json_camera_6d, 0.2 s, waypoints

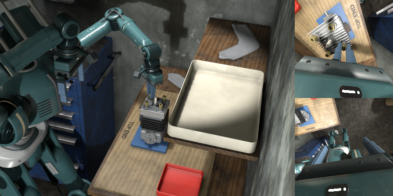R -230 -33 1229, -3 80 60, -29 57 -77, 110. L 15 -20 1732, -2 80 60, -52 -52 68, 14. Base. Camera 1240, 3 -80 -60
{"right": {"position": [-0.230, -0.033, 1.229], "rotation": [0.958, 0.194, -0.213, -0.286, 0.565, -0.774], "gripper": 0.110}, "left": {"position": [0.015, -0.020, 1.732], "rotation": [-0.852, 0.297, -0.431, -0.523, -0.517, 0.678], "gripper": 0.014}, "base": [0.000, 0.000, 0.000]}

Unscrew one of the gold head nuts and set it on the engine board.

{"right": {"position": [-0.230, -0.034, 1.229], "rotation": [0.958, 0.194, -0.213, -0.286, 0.565, -0.774], "gripper": 0.110}, "left": {"position": [0.016, -0.021, 1.731], "rotation": [-0.668, 0.428, -0.608, -0.744, -0.409, 0.529], "gripper": 0.000}, "base": [0.000, 0.000, 0.000]}
